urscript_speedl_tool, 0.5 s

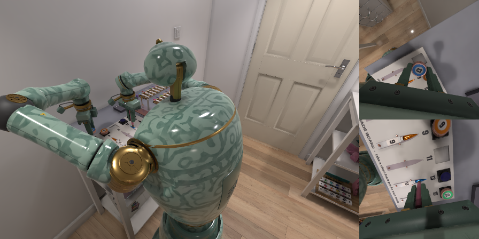R -232 552 750, 1 100 -1, -82 1 58, 11. L -399 544 645, 0 100 0, -22 0 97, 36. Base. Camera 625, 2 59 81, 100 -3 0

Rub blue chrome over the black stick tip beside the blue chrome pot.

speedl(in_tool([0.005, 0.053, 0.003, 0.00, 0.00, 0.00]), a=5) # right
rq_move(255) # right
speedl(in_tool([0.000, 0.000, 0.000, 0.00, 0.00, 0.00]), a=5) # left
rq_move(203) # left
set_base([0.000, 0.000, 0.000])
